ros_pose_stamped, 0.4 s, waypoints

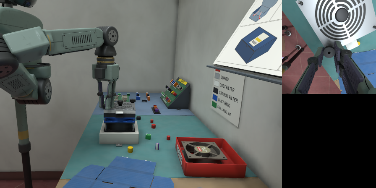R 516 -72 156, 0 0 -100, 88 -48 0, 23. Base. Camera 592 -880 366, 7 98 -21, 100 -6 3
pose: {position: {x: 0.5157, y: -0.0717, z: 0.1557}, orientation: {x: -0.860, y: -0.510, z: -0.001, w: 0.000}}
gripper: {position: 0.0232}
base: {forward: 0.0000, left: 0.0000, turn_left: 0.000}

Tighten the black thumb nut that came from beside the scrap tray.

pose: {position: {x: 0.5154, y: -0.0725, z: 0.1566}, orientation: {x: -0.996, y: -0.084, z: -0.001, w: 0.000}}
gripper: {position: 0.0157}
